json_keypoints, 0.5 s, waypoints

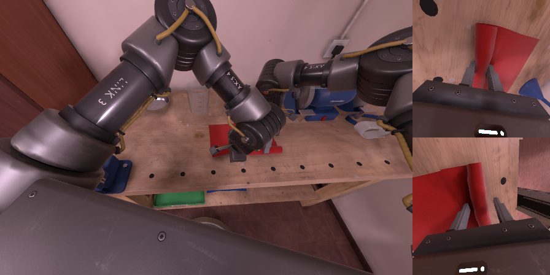R 491 -135 913, -41 -13 -90, -86 -27 44, 54. L 443 -8 904, 36 12 -93, 89 27 38, 27. Base. Camera 122 18 1394, 59 15 -80, 24 -97 0
{"right": {"points": [540.9, -118.9, 1020.9, 523.1, -124.5, 896.7, 459.2, -144.7, 929.0]}, "left": {"points": [400.2, -22.0, 1015.0, 464.1, -1.4, 912.8, 422.3, -14.1, 895.0]}, "base": [0.0, 0.0, 0.000]}

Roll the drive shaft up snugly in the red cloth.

{"right": {"points": [465.1, -143.5, 1027.5, 524.4, -124.6, 918.3, 455.2, -146.5, 902.3]}, "left": {"points": [475.2, 1.1, 1023.3, 470.9, 0.8, 902.0, 435.7, -10.0, 909.0]}}
